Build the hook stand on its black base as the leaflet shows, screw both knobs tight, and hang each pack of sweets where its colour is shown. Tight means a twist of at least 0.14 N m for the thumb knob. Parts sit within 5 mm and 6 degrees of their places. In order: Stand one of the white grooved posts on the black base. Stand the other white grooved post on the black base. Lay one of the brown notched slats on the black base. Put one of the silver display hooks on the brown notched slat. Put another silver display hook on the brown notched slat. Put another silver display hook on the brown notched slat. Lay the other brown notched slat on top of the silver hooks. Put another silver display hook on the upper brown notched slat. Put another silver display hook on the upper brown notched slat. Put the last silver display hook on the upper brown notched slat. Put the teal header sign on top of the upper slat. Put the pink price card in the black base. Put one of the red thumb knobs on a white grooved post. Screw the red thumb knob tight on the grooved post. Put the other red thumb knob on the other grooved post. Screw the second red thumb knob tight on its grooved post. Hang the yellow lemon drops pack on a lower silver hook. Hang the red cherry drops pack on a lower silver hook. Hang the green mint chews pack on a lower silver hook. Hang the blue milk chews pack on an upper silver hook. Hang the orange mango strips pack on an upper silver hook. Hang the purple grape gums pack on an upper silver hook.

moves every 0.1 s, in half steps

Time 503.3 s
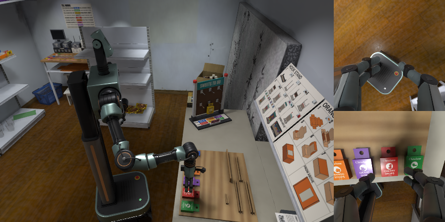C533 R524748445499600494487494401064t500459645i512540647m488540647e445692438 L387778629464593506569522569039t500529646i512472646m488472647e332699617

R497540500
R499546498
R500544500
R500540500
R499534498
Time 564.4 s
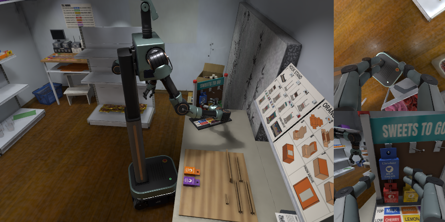C533 R572714607464508593593500537063t500459646i512539646m488539647e518683545 L451740681464593506568522570039t500529646i512472646m488472647e397662669

R506496482
R500498494
hold
hold
R497508487494502505500t500499500i500501500m500501500
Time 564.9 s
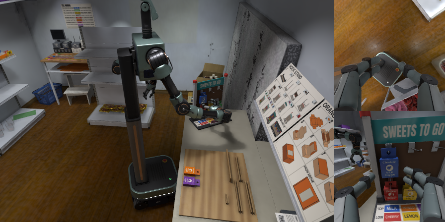C533 R572714605464508593593500536063t500459646i512539646m488539647e519682544 L451740681464593506568522570039t500529646i512472646m488472647e397662669

R494518471486506512500
R488532452477512519500
R484544435468518527500
R477550420462522532500
R472552411459524538500
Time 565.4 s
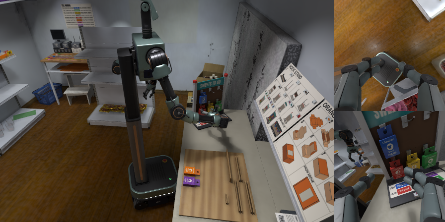C533 R569725589473526593594530519064t500459646i512540646m488540647e511684533 L451740681464593506568522570039t500529646i512472646m488472647e397662669

R468552404455528540500
R466546403455530540500
R465536415459528535500
R468526428465524530500
R475518445474518522500
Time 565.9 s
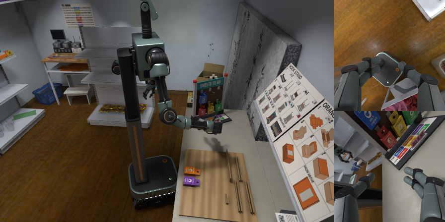C533 R560736566483551584579559480064t500459646i512540646m488540647e497679514 L451740681464593506568522570039t500529646i512472646m488472647e397662669

R482510466484512516500
R491504484491506508500
R497500497497502503500
hold
R498500501
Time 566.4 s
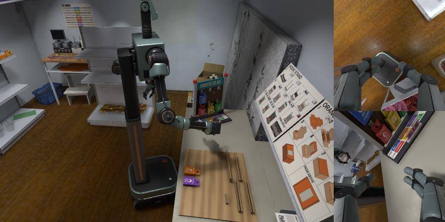C533 R559737563483555582575561474064t500459646i512540646m488540647e494677510 L451740681464593506568522570039t500529646i512472646m488472647e397662669

R500498500
R500488500e500490500 L498488501e500490500
R498472501e500474500 L500472500e500474500
R498458501e500460500 L500458500e500460500
R498452501e499456498 L498452501e500456500
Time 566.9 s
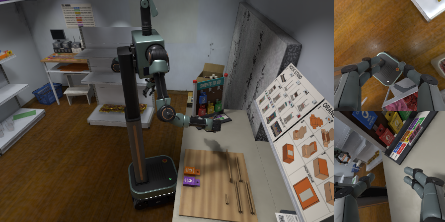C533 R559730563483555582575561474064t500459646i512540646m488540647e494673510 L451733681464593506568522570039t500529646i512472646m488472647e397657669

R498454501e499456498 L498454501e498456501
R498464501e501462504 L498466501e502462499
R500480500e501478504 L498482501e503478497
L500496500
hold
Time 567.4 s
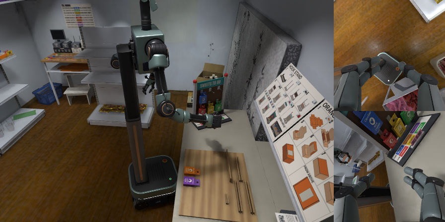C533 R559725563483555582575561474064t500459646i512540646m488540647e494665510 L451728681464593506568522570039t500529646i512472646m488472647e397649668

hold
R498498501 L498498501
hold
R495506491495504504500
R490514479491508508500
R482526460482514513500
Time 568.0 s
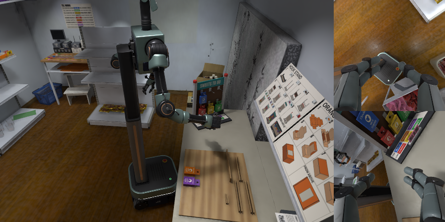C533 R558727560484558580571563469064t500459646i512540646m488540647e494664509 L451728681464593506568522570039t500529646i512472646m488472647e397650669

R475536443474520519500
R468544425470526523500
R465548415465528524500
R462546409463530524500
R461540407461532522500
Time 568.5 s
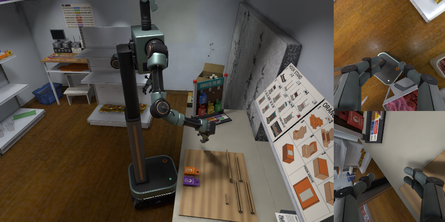C533 R549739538488577563545561434064t500459646i512540646m488540647e487658500 L451728681464593506568522570039t500529646i512472646m488472647e397650669

R461534404461532519500
R460530403463532518500
R459526399462532517500
R460520400462532514500
R463514400462532511500
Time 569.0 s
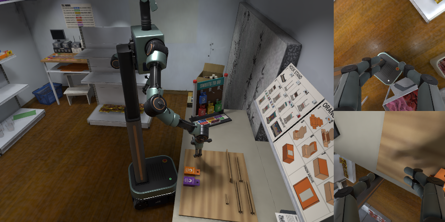C533 R538747511490593537513538408064t500459646i512540646m488540647e482646489 L451728681464593506568522570039t500529646i512472646m488472647e397650669

R463510398462532508500
R467502402465528506500
R469498408466528503500
R478494427472522500500
R485494448480516501500
